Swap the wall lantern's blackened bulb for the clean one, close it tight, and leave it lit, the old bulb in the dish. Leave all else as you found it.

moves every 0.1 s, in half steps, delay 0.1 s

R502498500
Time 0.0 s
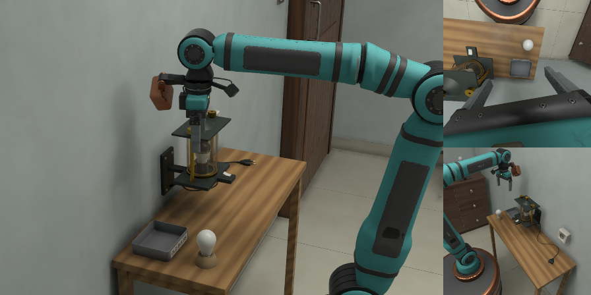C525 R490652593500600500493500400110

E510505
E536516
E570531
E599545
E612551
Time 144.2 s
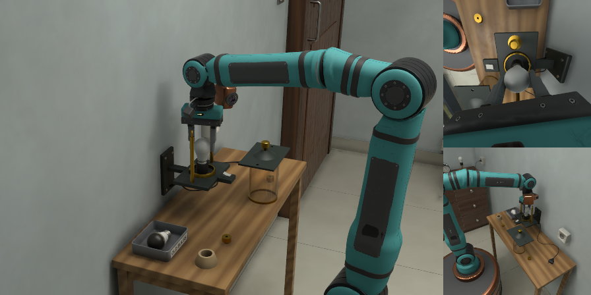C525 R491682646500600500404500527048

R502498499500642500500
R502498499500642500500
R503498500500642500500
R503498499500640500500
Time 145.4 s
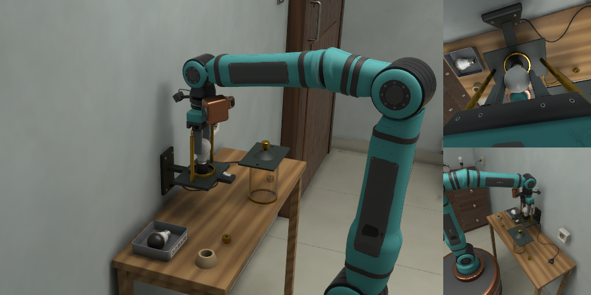C525 R491682646500600500537500593048

R502498499500408500509
R502498499500372500500
R502498500500360500500
R502498498502358500500
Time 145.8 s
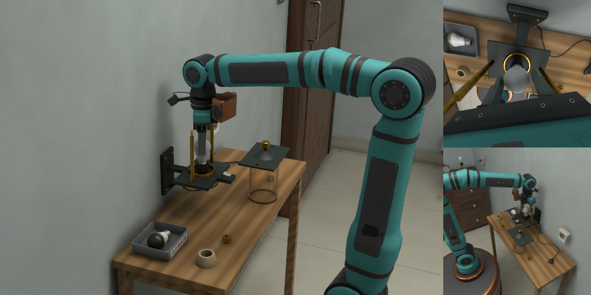C525 R491682646500600500489500599057

R502498498502356500500
R503498499502358501500
R501496498500358500500
R501496499500358500500
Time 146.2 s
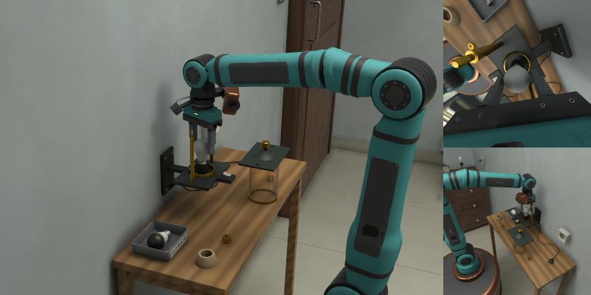C525 R491682646500600500420500559057

R502498499500356500500
R502498499500356500500
R502498498500356500500
R502498498500356500500
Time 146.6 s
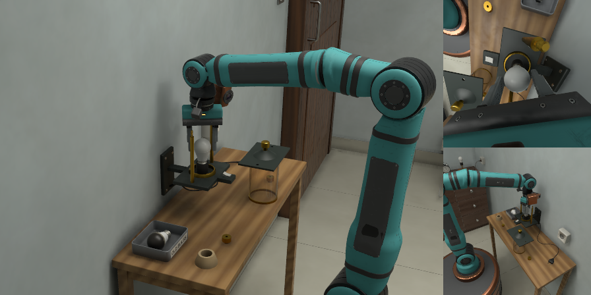C525 R491682646500600500402500481057

R503498499501358503500
R503498499501358503500
R501496499501358501500
R502496499500356500500
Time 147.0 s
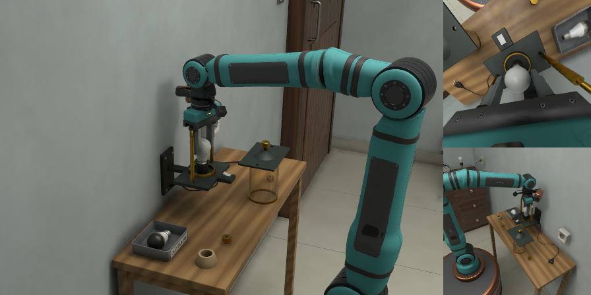C525 R491682646500600500447500415057

R502498499500356500500
R502498500500356500500
R502498498500358500500
R502498498500358500500
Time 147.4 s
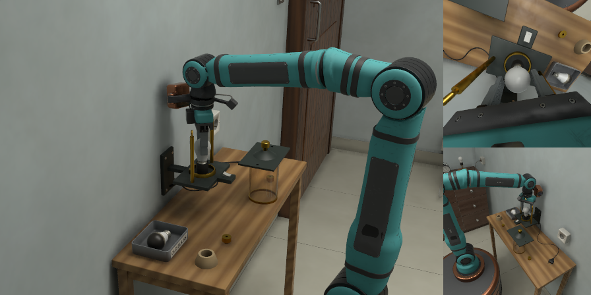C525 R491682646500600500527500404057

R501498498500358500500
R501498498500356500500
R501496499500356500500
R502496499499360498500
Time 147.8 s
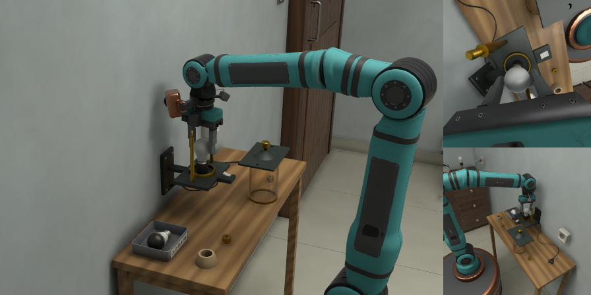C525 R491682646500600501589500454057

R502498499497394499500
R502498500498438500500
hold
hold
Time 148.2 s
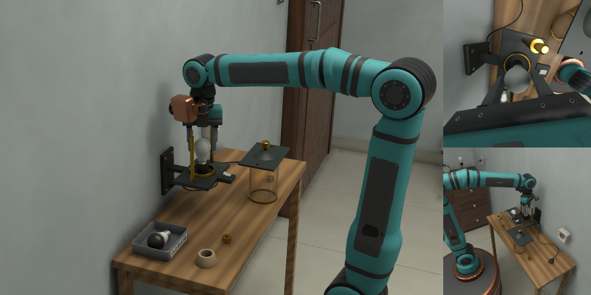C525 R491682646500600500600500510057

hold
hold
R502498498500510500495
R502498498500526500500
R502498498500564500495
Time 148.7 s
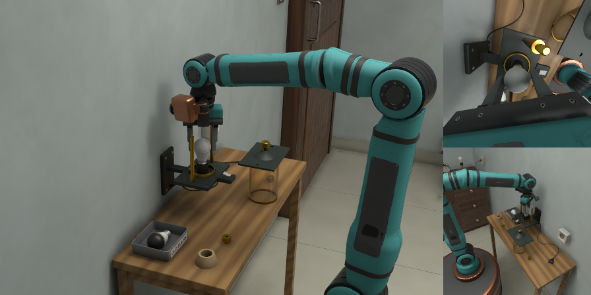C525 R491682646500600500600500510052

R502498498500600500500
R502498498500626500495
R502498498500638500500
R502498499500640500500
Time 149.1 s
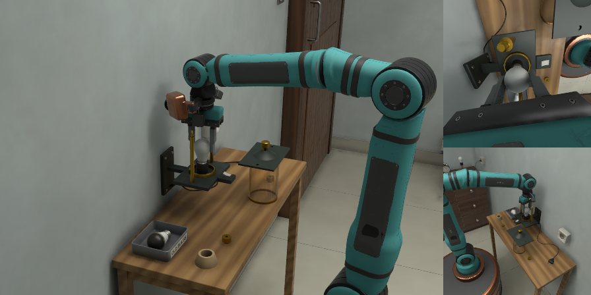C525 R491682646500600500593500463048

R502498499500642500500
R501498499500640500500
R501500498500640500500
R501500498500640500500
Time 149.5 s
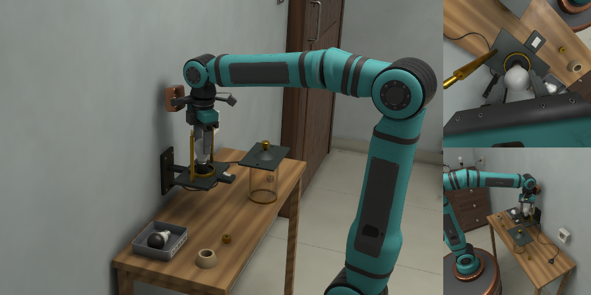C525 R491682646500600500538500407048

R502500498500642500500
R502500498500642500500
R502500500500642500500
R502500499500640500500
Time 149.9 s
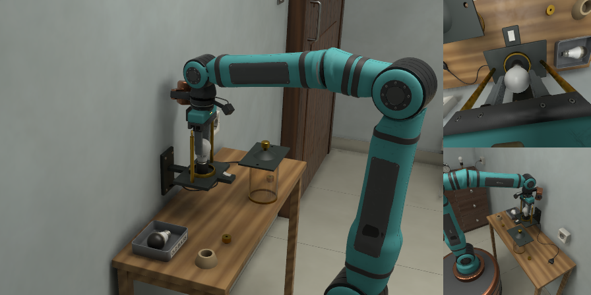C525 R491682646500600500459500409048

R502500499500640500500
R501500498500640500500
R501500498500642500500
R502500501500642500500
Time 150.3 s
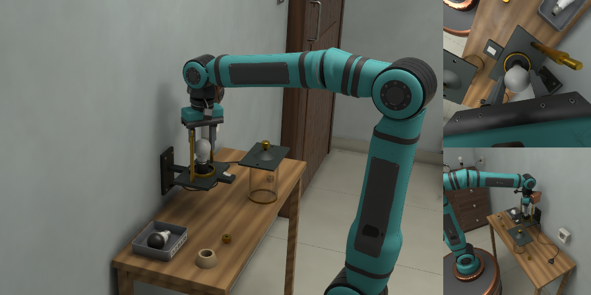C525 R491682646500600500406500467048

R502500500500642500500
R502500500500640500500
R502500499500640500500
R502500499500640500500
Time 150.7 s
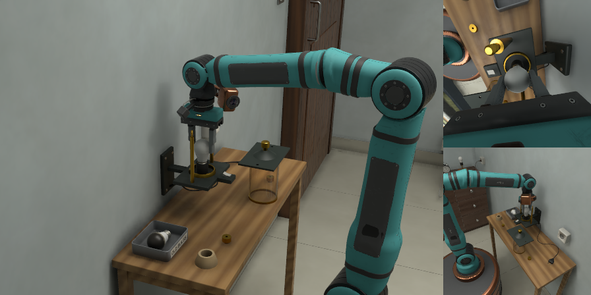C525 R491682646500600500411500546048

R503500500500640500500
R503500500500642500500
R503500499499642502500
R502500499499638502500
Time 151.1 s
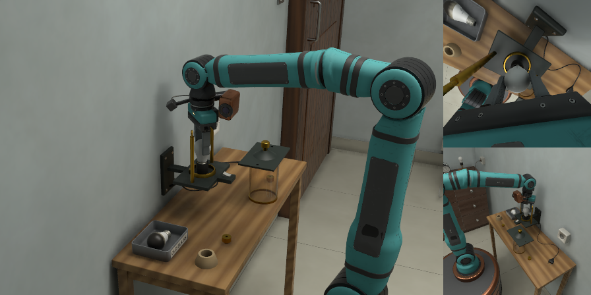C525 R491682646500600500472500596048

R502500500500604502500
R504500499500560500500
hold
hold
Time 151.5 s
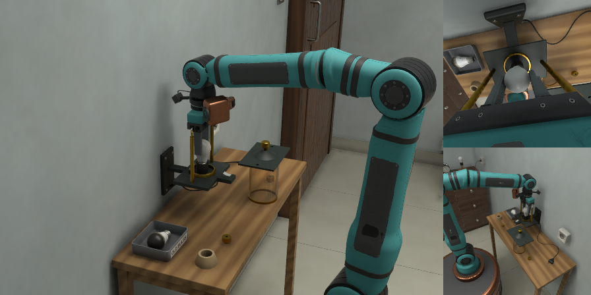C525 R491682646500600500535500594048

hold
hold
R504498498500454500510
R504498498500408500509
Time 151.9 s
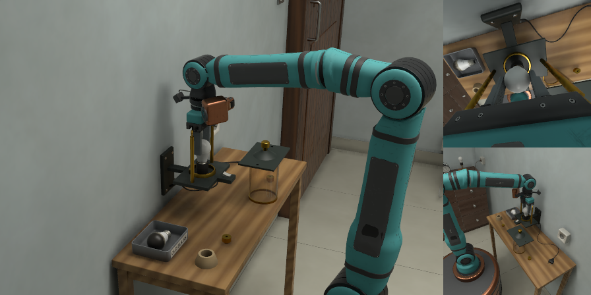C525 R491682646500600500538500592048

R502498499500370500500
R502498498502358500500
R500498498502356500500
R502498498502356500500
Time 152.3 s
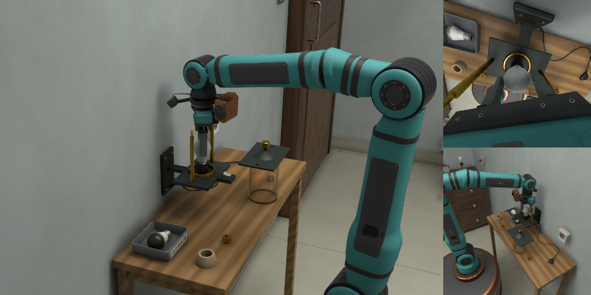C525 R491683646500600500479500598057

R503498499500358500500
R503498500500358500500
R501498499500358500500
R502496499500356500500
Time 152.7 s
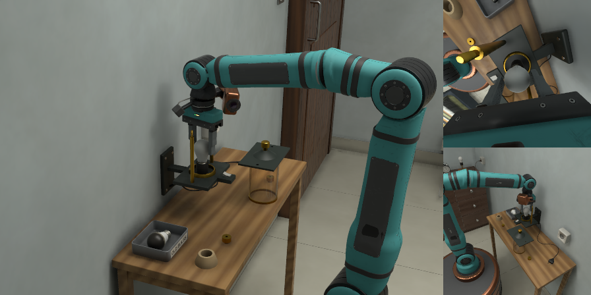C525 R491683646500600500414500551057

R502496499502356499500
R502498498502356500500
R502498498502358502500
R501498498499358502500
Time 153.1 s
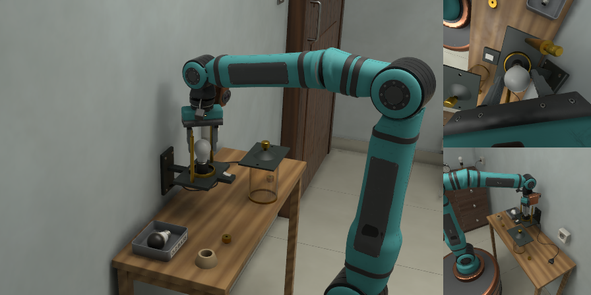C525 R491682646501600500404501471057

R501496498499358502500
R501498498500356500500
R502498499500356500500
R502498499500356500500
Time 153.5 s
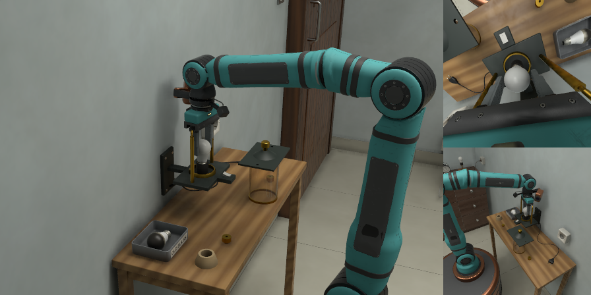C525 R491682646500600500456500410057

R502498500500358500500
R502498498500358502500
R502498498500358502500
R503496499500356500500
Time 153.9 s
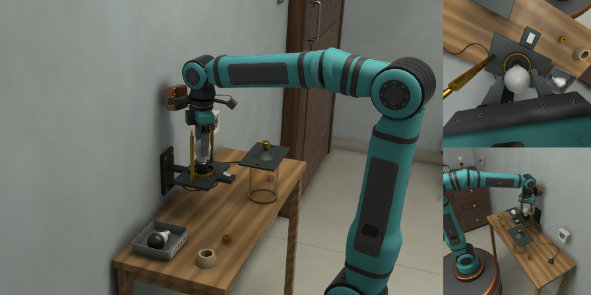C525 R491683646500600500536500407057

R503496499500356500500
R501498499500356500500
R502498499500360500500
R502498499500394500500
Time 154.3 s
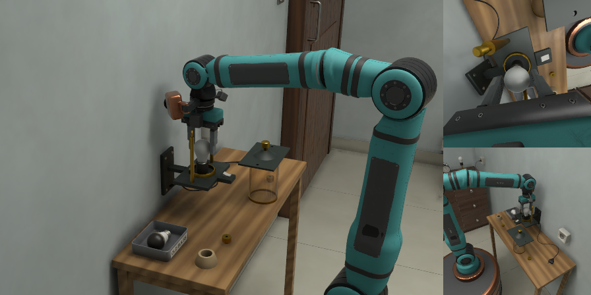C525 R491682646500600500593500464057

hold
R502498498498478500500
hold
hold
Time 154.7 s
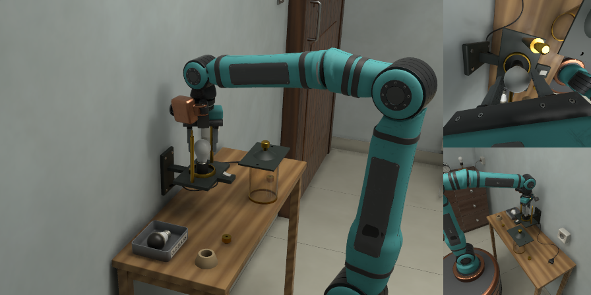C525 R491682646500600500600500510057

R502498500500500500500
hold
R502498500502504500495
R500496498500512500500
R500496498500536500500
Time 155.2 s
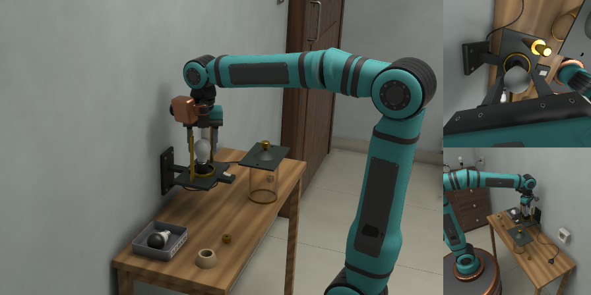C525 R491683646500600500600500509052

R502498498500574500495
R502498498500612500500
R502500498500636500495
R501500498500644500500
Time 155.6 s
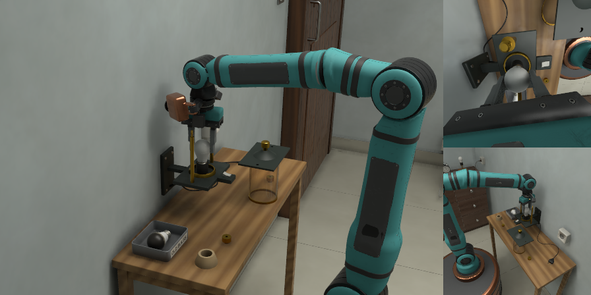C525 R491682646500600500594500466048

R502500499500646500500
R502500499500644500500
R501500498500644500500
R501500498500644500500
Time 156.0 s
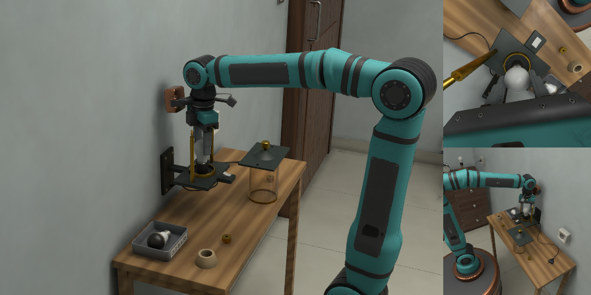C525 R491683646500600500528500404048

R502498499500646500500
R502498498500646500500
R502498500500646500500
R502498499500646500500
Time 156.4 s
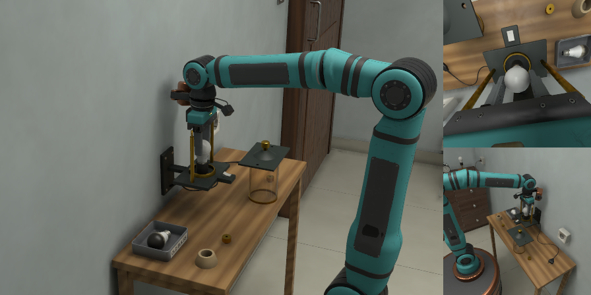C525 R491683646500600500457500410048

R502498499500646500500
R501498499500646500500
R503498499500646500500
R502498501500646500500
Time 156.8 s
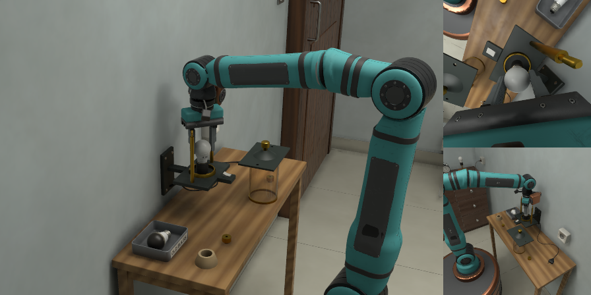C525 R491683646500600500404500472048

R502498500500646500500
R502498500500644500500
R502498500500638500500
R502498499500622500500
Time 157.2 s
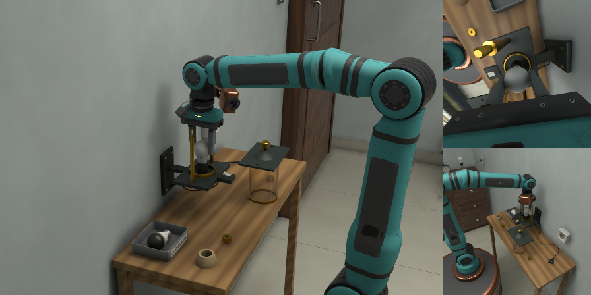C525 R491683646500600500415500552048

R503498500500606500500
R503498500500592500500
R503498499500588500500
R501498498500584500500
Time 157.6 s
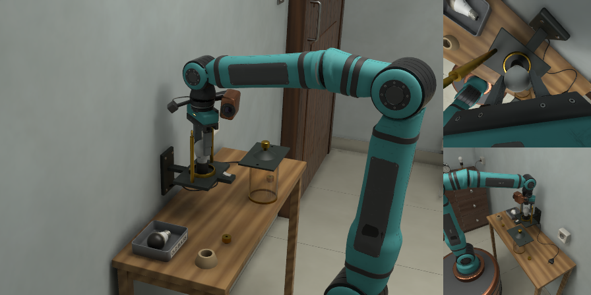C525 R491683646500600500458500591049

R501498498500582500500
R500498498500580502500
R502498500500580502500
R502498500500582502500
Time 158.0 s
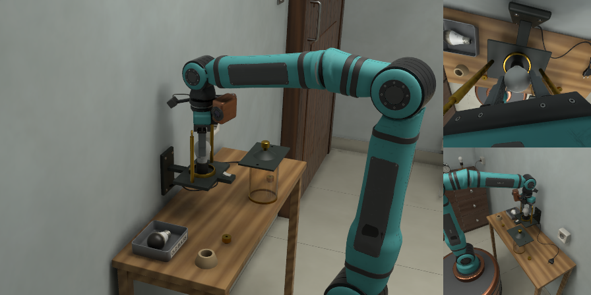C525 R491683646500600500501500600049

R502498500500570500500
R502498500500548500500
hold
hold
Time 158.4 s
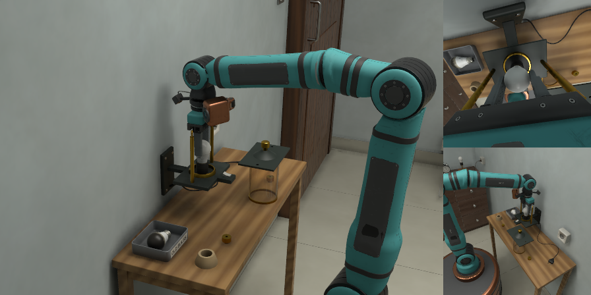C525 R491683646500600500535500594049

hold
hold
R502498499500504500516
hold
hold
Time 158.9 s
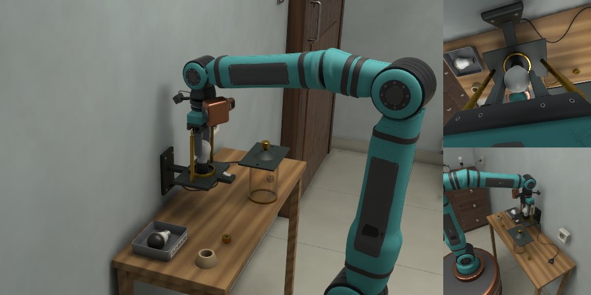C525 R491683646500600500536500593048

hold
hold
hold
R502474499
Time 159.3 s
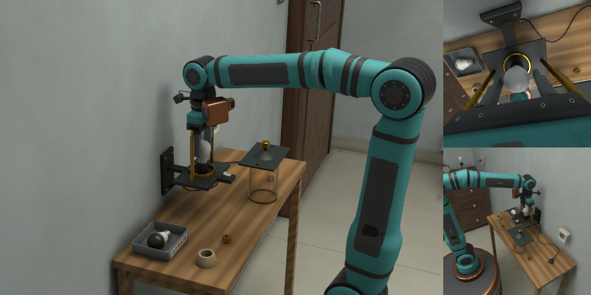C525 R491683646500600500538500593064

R502452499
R507444497
R517454495500498500500
R543470493500480500500
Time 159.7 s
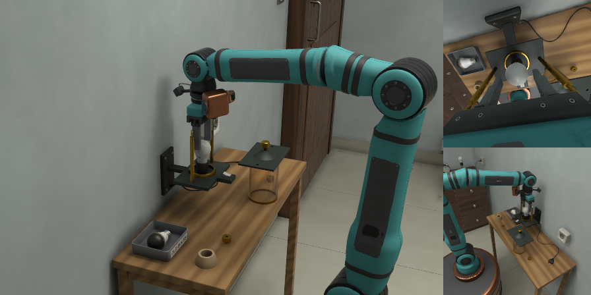C525 R491677646500600500538500593064

R568482496500460500500
R594490504500430500500
R608496519500410500500
R615500537502396500500
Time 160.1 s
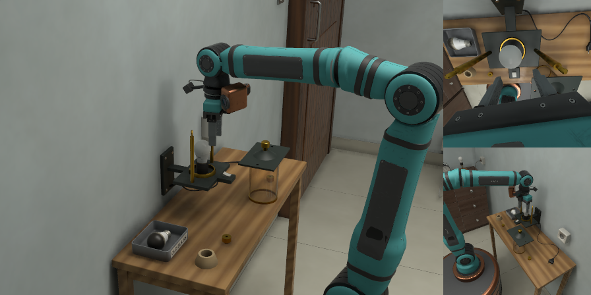C525 R502674646500600500513501599064

R616504553502394500500
R617506567502394500500
R617508577502394499500
R608508574503400499500
